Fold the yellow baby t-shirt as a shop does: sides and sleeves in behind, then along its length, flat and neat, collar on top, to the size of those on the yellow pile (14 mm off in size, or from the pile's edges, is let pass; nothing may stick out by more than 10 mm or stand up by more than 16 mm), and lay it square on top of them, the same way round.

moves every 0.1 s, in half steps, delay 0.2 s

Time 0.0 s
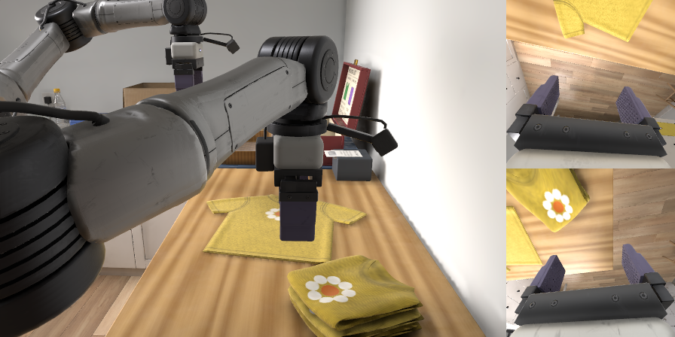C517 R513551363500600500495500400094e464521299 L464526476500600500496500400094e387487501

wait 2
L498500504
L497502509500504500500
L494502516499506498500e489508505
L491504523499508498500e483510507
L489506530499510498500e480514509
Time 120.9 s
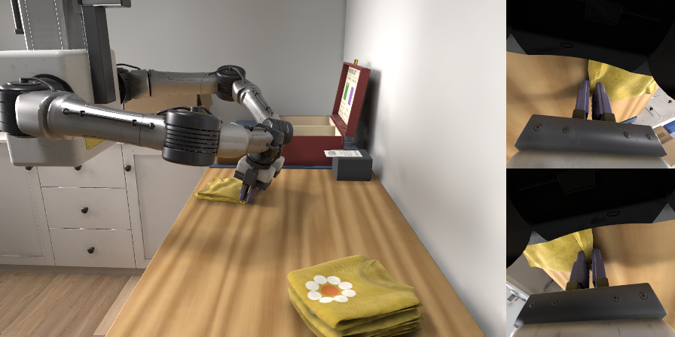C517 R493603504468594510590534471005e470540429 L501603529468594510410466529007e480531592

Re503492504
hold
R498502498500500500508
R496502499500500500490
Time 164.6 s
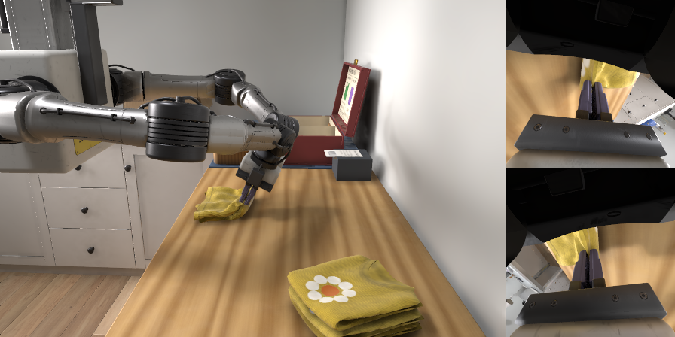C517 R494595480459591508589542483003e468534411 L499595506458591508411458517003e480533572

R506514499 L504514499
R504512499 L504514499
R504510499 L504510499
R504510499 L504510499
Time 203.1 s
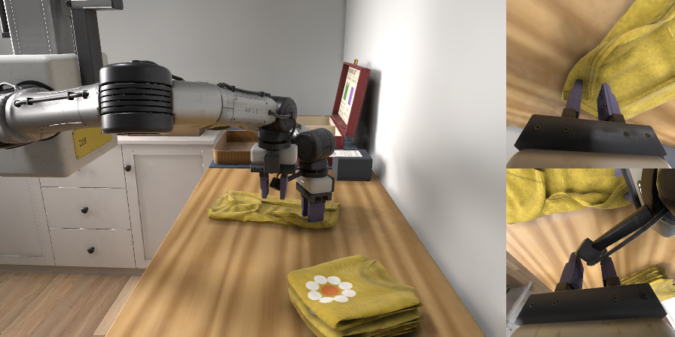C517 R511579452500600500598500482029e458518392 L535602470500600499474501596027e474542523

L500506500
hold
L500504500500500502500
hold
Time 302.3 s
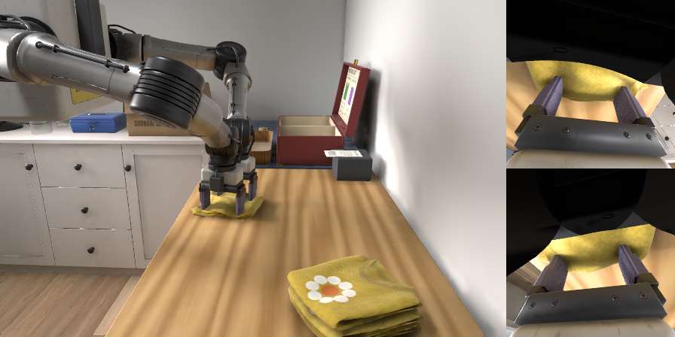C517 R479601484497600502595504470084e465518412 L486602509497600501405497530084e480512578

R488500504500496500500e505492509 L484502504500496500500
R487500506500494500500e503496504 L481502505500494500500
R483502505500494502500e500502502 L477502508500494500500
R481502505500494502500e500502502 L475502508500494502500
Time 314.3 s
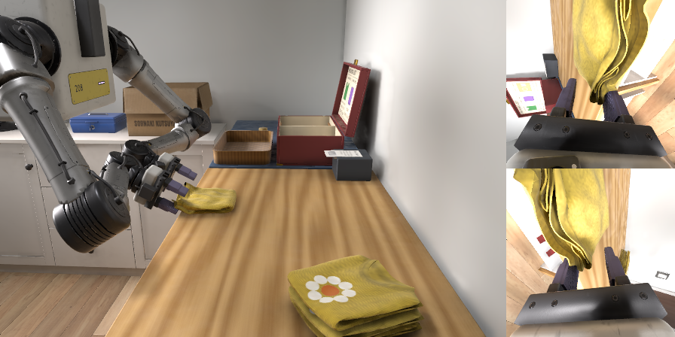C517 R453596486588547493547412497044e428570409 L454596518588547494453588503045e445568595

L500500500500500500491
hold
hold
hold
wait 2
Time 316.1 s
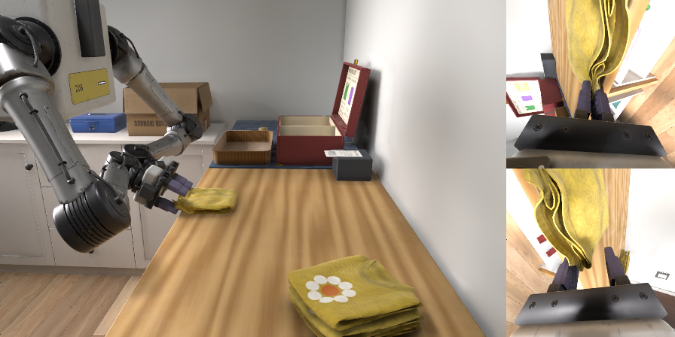C517 R453596486588547493547412497044e428570409 L452600518588547494453588503006e436573599

hold
R504502499e494504499 Le488506504
R506502499e487506496
R506502499e483508495 L498502500
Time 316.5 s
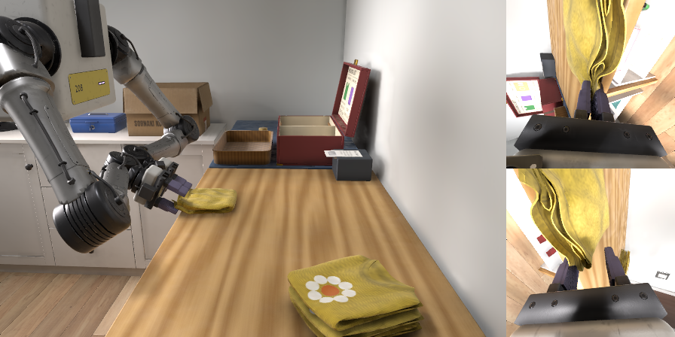C517 R453596486588547493547412497044e428571409 L452600518588547494453588503006e433575599

R508502501e485506496
R508502501e491504497
R508500501
hold
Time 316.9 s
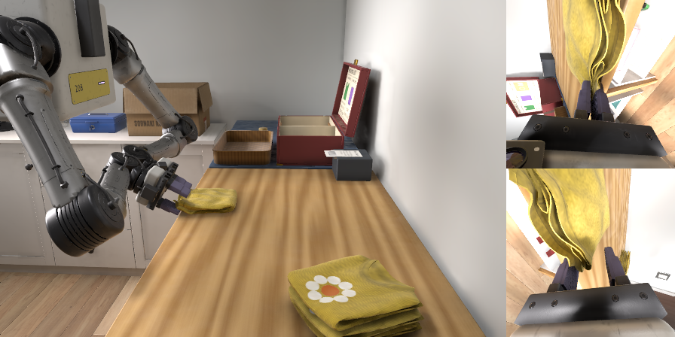C517 R455597486588547493547412497044e425572408 L452600518588547494453588503006e433575600

hold
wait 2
R500500500500500500492
hold
R500498500
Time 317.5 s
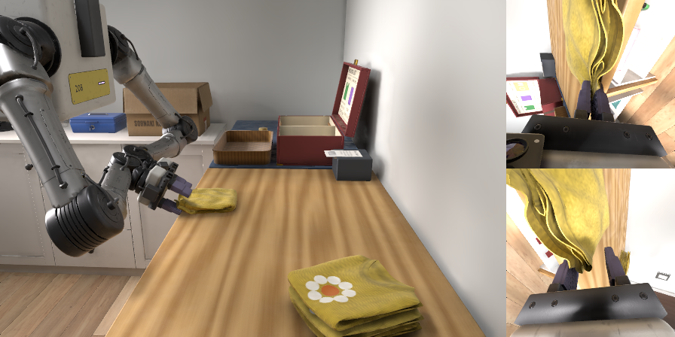C517 R455597486588547493547412497044e425572408 L452600518588547494453588503006e433575600

hold
R500500500500500500492
R500502500
R498506500500500500492
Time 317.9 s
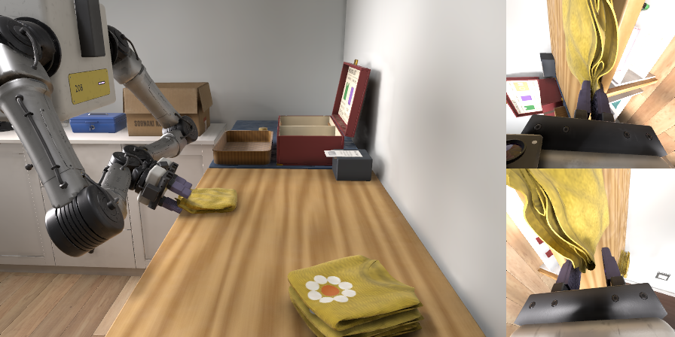C517 R455596486588547493547412497028e425572408 L452600518588547494453588503006e433575600

R496506499
R494508499500500500490
R494508501500500500490
R496508501500500500494
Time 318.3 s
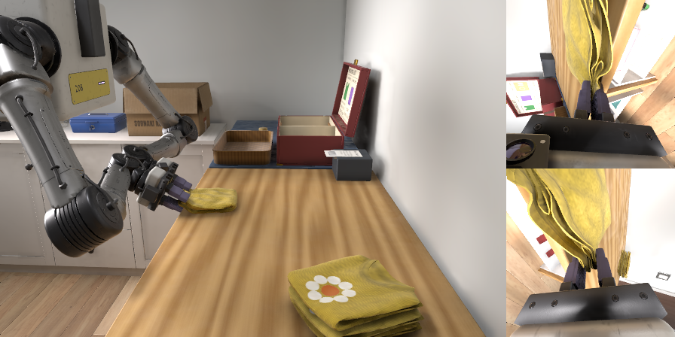C517 R455598486588547493547412497012e425572408 L452600518588547494453588503006e433575600

R496506501500500500495
R496508501
R496508501
R496506501
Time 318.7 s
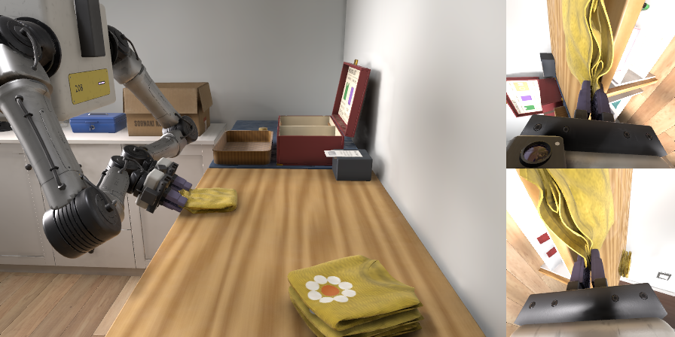C517 R454599486588547493547412497007e424573408 L452600518588547494453588503006e433575600

hold
hold
R500500500
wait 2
R500498500 L500496500
R500492500500500502500 L500492500500500502500
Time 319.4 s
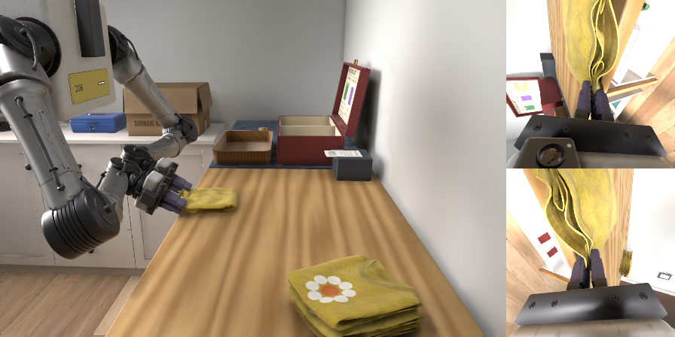C517 R453600486588547493547412497007e423573408 L452600518588547494453588503006e433575600

R502484500501500504500 L502486500501500504500
R504478499501500504500 L504480499501500504500e493502505
R506472501499500506500e500500498 L506472499499500504500e485506506
R506468501499500506500e492506499 L506466501499500506500e493502505
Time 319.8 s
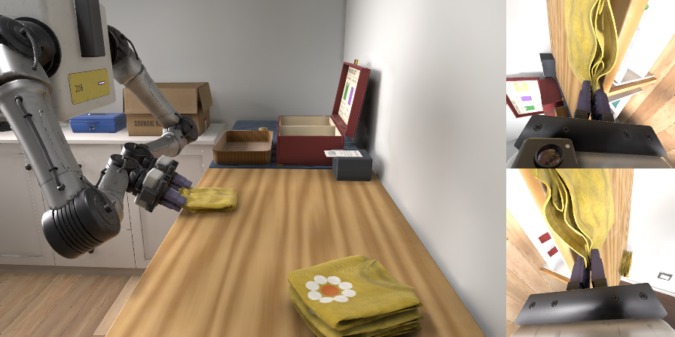C517 R454597486587549493548413496007e424573408 L453598518587549494452587504006e432575600

R508466501499500506500e496504501 L508464501499500506500
R512462500501500506500 L512462500501500506500
R516462500500500510500 L516464500500500510500
R516464500500500512500 L516466500500500514500
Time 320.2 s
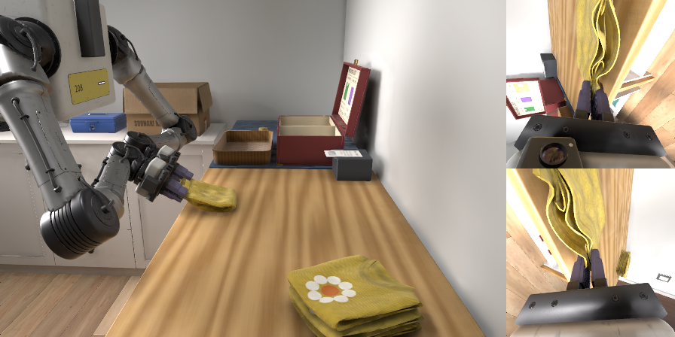C517 R455590486585553493552415497007e424573408 L454590518585552493448585503006e433575600

R516468502500500514500 L518468501500500514500
R518470501500500512500 L520468501500500512500
R523468503500500512500 L520468501500500512500
R522468501500500512500 L522468501500500512500
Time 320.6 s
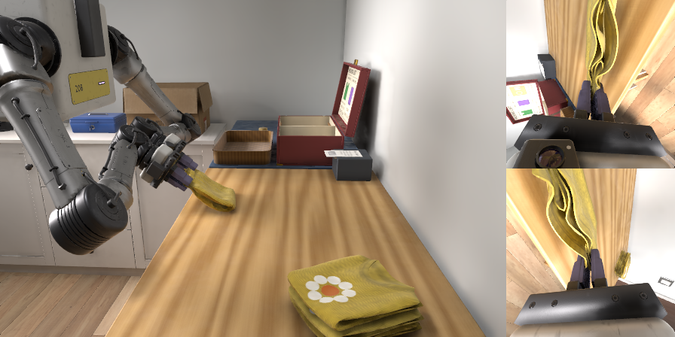C517 R459583486580560493560420497007e428571409 L458583518579560493440580503006e436573599

R522470501500500512500 L524468500500500510500
R522470501500500512500 L522470501500500510500
R524470500500500512500 L522470501500500512500
R524470500498500512500 L524472500500500514500e527482494
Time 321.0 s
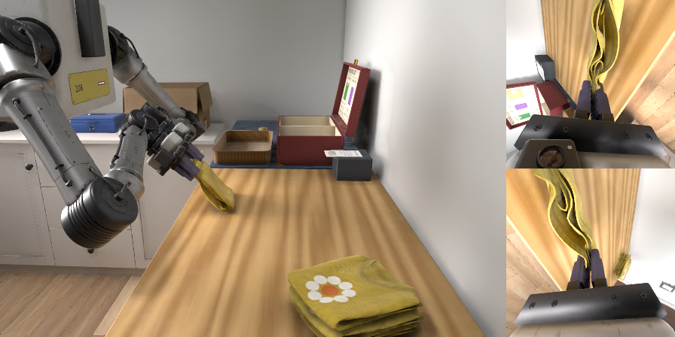C517 R464577486574567493567426497007e432569411 L463577518574567493433575503006e441570598

R524472500498500514500 L524472500500500514500e536474497
R525472502500500514500e530480510 L527472502498498514500e534474495
R527474502500498514500e537470504 L527472502498498514500
R528472500498498514500e544456499 L524474500500498514500
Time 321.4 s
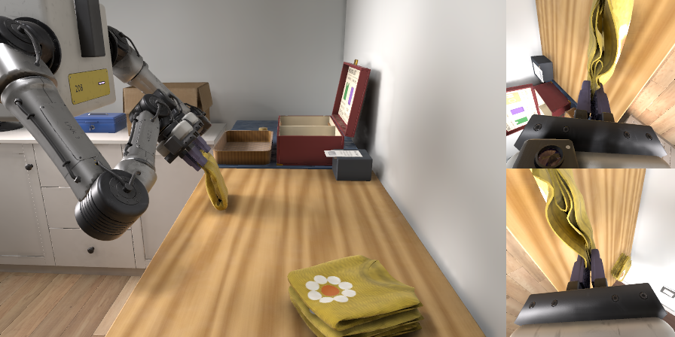C517 R469571486567574493574433497007e438566413 L468571518567574493426568502006e447566597

R528472500498500514500e544452497 L524474500500500514500
R526472500500500514500e538456500 L526474500500500514500
R525474502500500516500e534460499 L526472500498498516500
R524474500500498516500e534456499 L522472501498498516500
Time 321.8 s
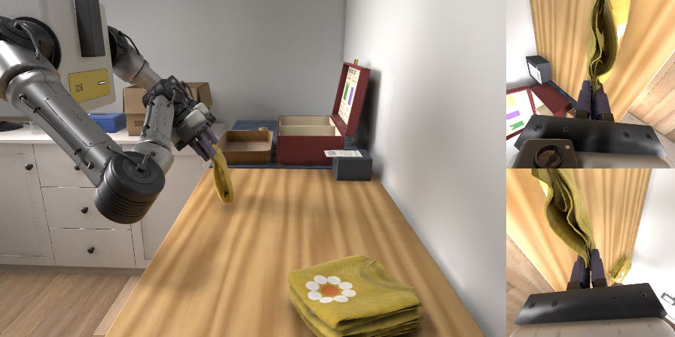C517 R474565486559580493580440498007e446557413 L473565518559580493420560502006e451563596

R524472500500498516500e536450497 L522472501500498516500e532466497
R522470501498498516500e534446497 L520472501500498516500e541454502
R522468501499498518500e534444497 L520468501498498516500e537450504
R520470501499498518500e530444495 L518468501499498518500e533458501
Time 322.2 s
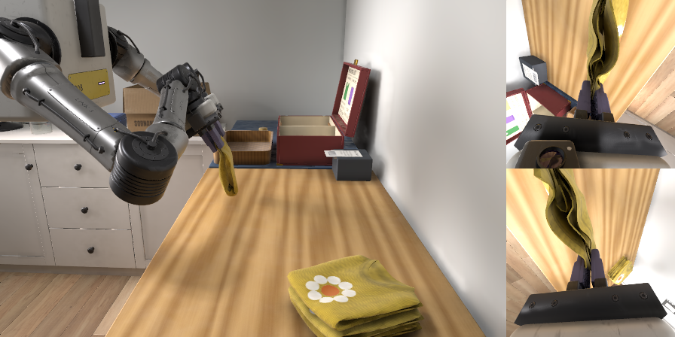C517 R479559487550586493587450500007e454546413 L478559518550587494413550501006e457556594

R518470499499498518500e528442496 L516470502499498518500e528460500
R518470499499496518500e526444496 L514470500498498516500e526462500
R516472500500496516500e520452497 L512474500498498516500e522466501
R510478500500498512500e514462498 L510478500498498514500e516472500
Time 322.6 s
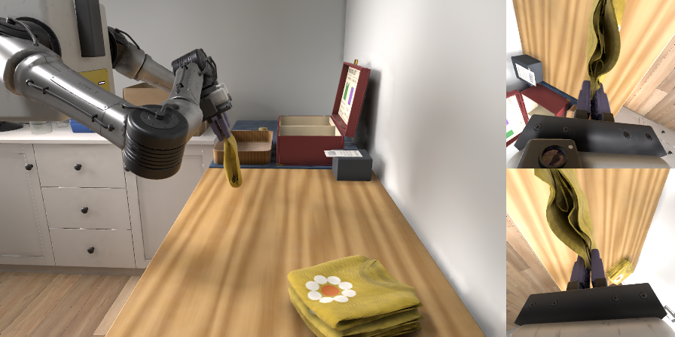C517 R483553487538592493592462502007e459535412 L481553519538592493408538499006e464548594

R506486501500500510500e510470498 L506486499500498510500e512476502
R502492502e508476499 L502492500e509480505
L500496500500500502500e507486503
Le502496502
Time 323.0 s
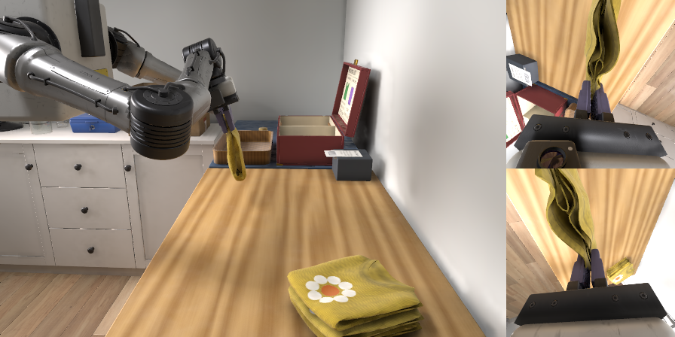C517 R485549487532595494595469502007e462528412 L483550518532595493405532497006e466542595

R500500500
hold
hold
hold
hold
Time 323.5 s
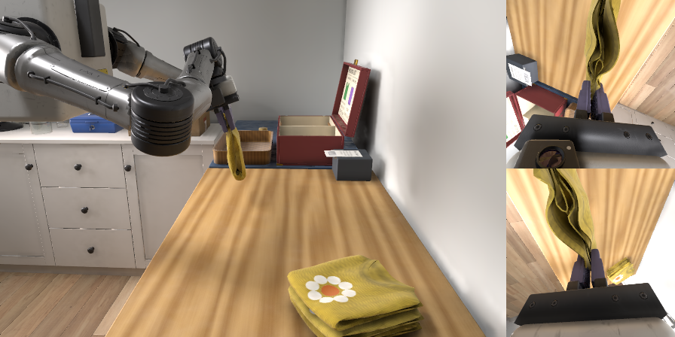C517 R485549487532595494595468502007e462527411 L482549519531595493405531498006e467542595

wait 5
R500498500e502504502 Le504506497
Re504508501 L500498500e510508497
Re507510503 Le514504498
Re507512503 Le516498500
Re507514505 Le516498502
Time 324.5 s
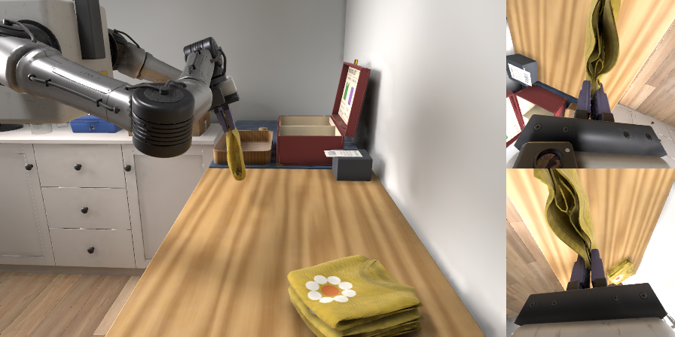C517 R485549487532595494595469502007e463529412 L482549518531595493405531498006e468543594

Re509516505 Le518498501
Re509518507 Le518498501
Re509520507 Le516498500
Re507518507 Le514496500
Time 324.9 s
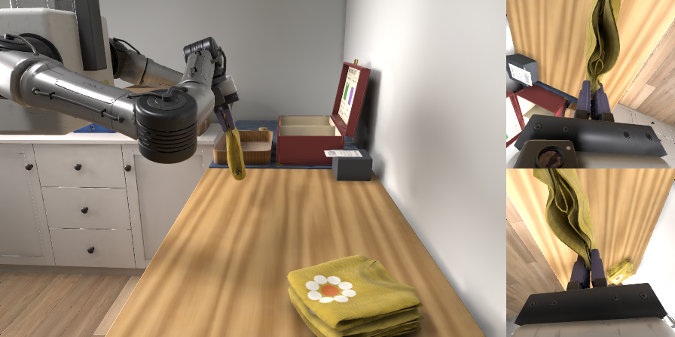C517 R485549487532595494595468502007e464532413 L482549519532595493405531498006e472543594

Re507512505 Le512496500
Re506506501 Le510498500
Re506500499 Le510500500
Re506502499 Le510502498
